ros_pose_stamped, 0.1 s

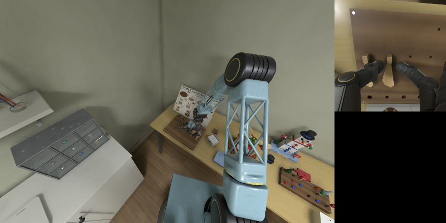R 610 145 863, -2 6 -100, 39 92 5, 24, tips 0 -25 176, 30 119 162, 0 23 178, -30 125 157. Base. Camera 17 224 1759, 66 17 -74, 25 -97 0
pose: {position: {x: 0.6096, y: 0.1451, z: 0.8634}, orientation: {x: -0.200, y: -0.979, z: -0.027, w: 0.015}}
gripper: {position: 0.0239}
thumb: {thumb_x: 0.0000, thumb_y: -0.0246, thumb_z: 0.1758}
index: {index_x: 0.0303, index_y: 0.1188, index_z: 0.1621}
middle: {middle_x: 0.0000, middle_y: 0.0226, middle_z: 0.1783}
ring: {ring_x: -0.0303, ring_y: 0.1246, ring_z: 0.1570}
base: {forward: 0.0000, left: 0.0000, turn_left: 0.000}

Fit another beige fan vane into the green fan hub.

pose: {position: {x: 0.6097, y: 0.1453, z: 0.8553}, orientation: {x: -0.203, y: -0.979, z: -0.030, w: 0.013}}
gripper: {position: 0.0240}
thumb: {thumb_x: 0.0000, thumb_y: -0.0248, thumb_z: 0.1757}
index: {index_x: 0.0303, index_y: 0.1244, index_z: 0.1565}
middle: {middle_x: 0.0000, middle_y: 0.0226, middle_z: 0.1782}
ring: {ring_x: -0.0303, ring_y: 0.1250, ring_z: 0.1573}
